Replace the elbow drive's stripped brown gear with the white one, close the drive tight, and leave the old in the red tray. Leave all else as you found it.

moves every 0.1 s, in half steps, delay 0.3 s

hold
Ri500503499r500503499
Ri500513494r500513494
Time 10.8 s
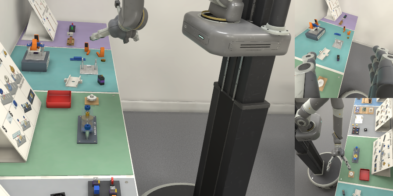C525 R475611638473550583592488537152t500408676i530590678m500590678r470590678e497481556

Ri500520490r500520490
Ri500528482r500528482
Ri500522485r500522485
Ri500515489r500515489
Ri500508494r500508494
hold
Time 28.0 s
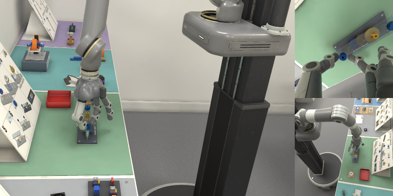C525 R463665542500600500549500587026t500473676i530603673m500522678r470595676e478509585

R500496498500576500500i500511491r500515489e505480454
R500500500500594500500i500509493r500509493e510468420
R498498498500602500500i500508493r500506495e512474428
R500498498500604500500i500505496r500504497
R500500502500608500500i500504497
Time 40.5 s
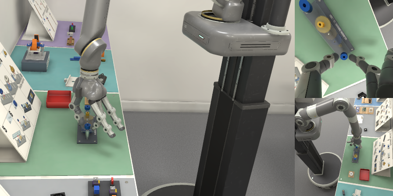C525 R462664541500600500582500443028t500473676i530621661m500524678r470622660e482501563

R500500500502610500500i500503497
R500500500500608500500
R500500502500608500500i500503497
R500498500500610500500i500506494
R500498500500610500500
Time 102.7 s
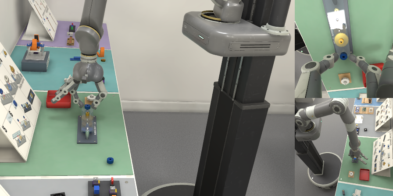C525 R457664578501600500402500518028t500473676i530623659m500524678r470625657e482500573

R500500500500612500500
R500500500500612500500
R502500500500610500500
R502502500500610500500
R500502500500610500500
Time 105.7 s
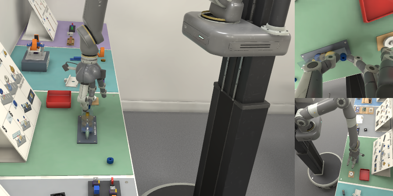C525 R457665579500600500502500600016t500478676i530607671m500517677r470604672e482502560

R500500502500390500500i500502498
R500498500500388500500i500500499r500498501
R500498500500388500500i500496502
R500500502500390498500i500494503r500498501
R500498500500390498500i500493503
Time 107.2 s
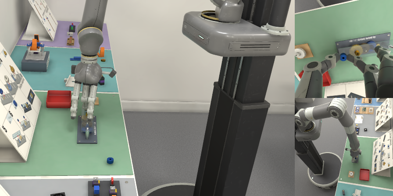C525 R457665578500600500503500400016t500478676i530594676m500517677r470595676e482500584

R502496502500390500500
R500496502500388500500
R500496500500398500500
R500496500500420500500
R500496502500448500500
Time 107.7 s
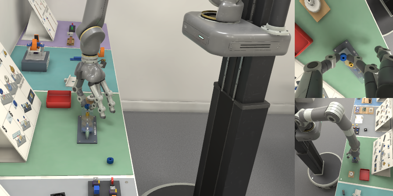C525 R458664578500600500590500457016t500478676i530594676m500517677r470595676e483501594

R500498502500476500500
hold
hold
R500486496500506500500
R504474492500512500500
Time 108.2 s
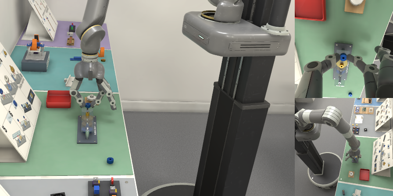C525 R458664579500600500598500522016t500478676i530594676m500517677r470595676e484502601

R513474478500532500500
R521482461500554500500e500470440
R525490449500568500500
R530494445500578500500
R534498443500584500500
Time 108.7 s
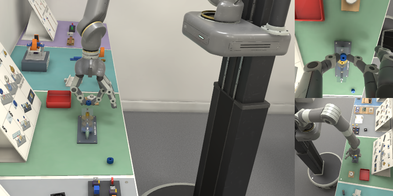C525 R459659576500600500600500509016t500478676i530594676m500517677r470595676e485498598

R534498439502588500500
R534500437502588498500
R532500437500590500500
R534500439500590500500
R534500439500590500500
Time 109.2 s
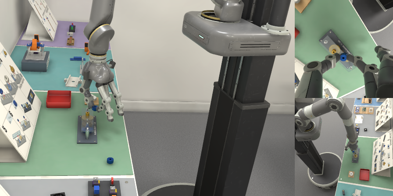C525 R468658559500600500572500431016t500478676i530594676m500517677r470595676e486492568

R532506439500588500500
R532516439500586498500
R529538447500576500500
R525562457500562500500
R515568474500538500500
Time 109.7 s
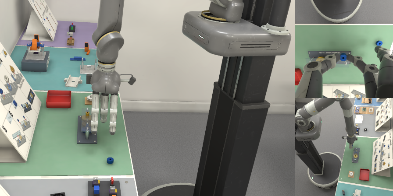C525 R478659542500600500493500400016t500478676i530594676m500517677r470595676e491493546

R506560490498518500500
R502542498
R502526502498502502500t500510496m500487495
R502514500t500504498m500495498
R500506500500500500500t500499500m500501500
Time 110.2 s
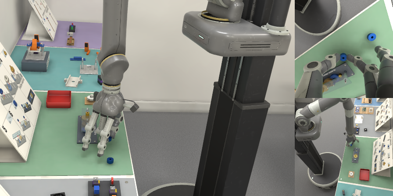C525 R482673534501600501453501412016t500478676i530594676m500517677r470595676e488506536

Rt500498500m500501500
Rt500496501m500502500
Rt500495500m500503499
Rt500493501i500513494m500507500r500512494
Rt500493500i500520489r500517491
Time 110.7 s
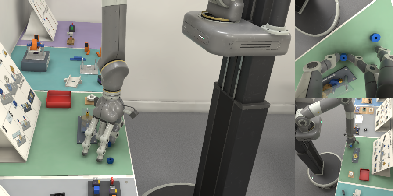C525 R482677534500600500452500413019t500477675i530594676m500519678r470595676e487509536

Rt500494500i500523486r500517490
R500486500t500486500m500510501r500516489
R500468500t500481499i500511491m500513500r500513490
R494446508500508500500t500490500i500507494r500510492
R485430518500518500500t500497500r500507495
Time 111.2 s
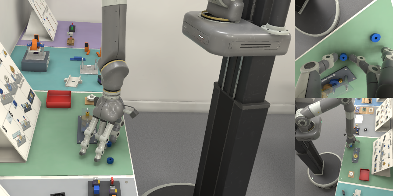C525 R482677534500600500452500412032t500470676i530612667m500526678r470609668e487509536

R467436537500536500500i500503497
R452454557498558500500
R440476570498570500500i500501499
R436494574498572500500t500501500
R444504568500568500500
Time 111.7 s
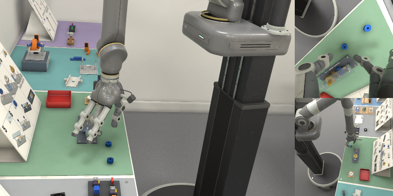C525 R477662540499600500434499425057t500458676i530624658m500539678r470625657e490494548

R452510557500558502500
R463516541500542502500
R479520525500524502500
R492514510500510502500
R498504502
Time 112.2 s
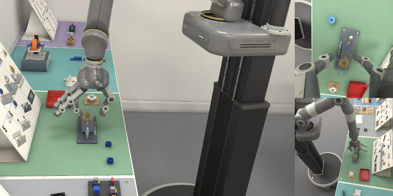C525 R462661556498600499403498474057t500459676i530625657m500539678r470625657e486495560

hold
hold
R500514500
R500526500t500504500m500496500
R500528500t500505500
